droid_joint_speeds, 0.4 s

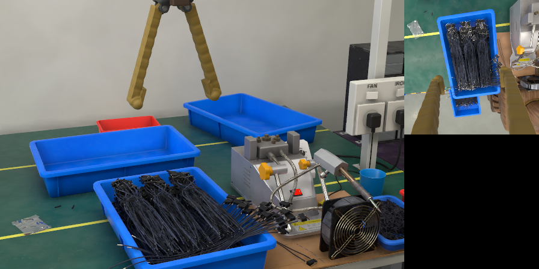R joints -45 5 114 0 61 43, 456 434 333, 0 0 -100, 4 -100 0, 140. Camera -637 766 642, 89 -32 -32, -34 -94 0

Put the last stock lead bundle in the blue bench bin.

done
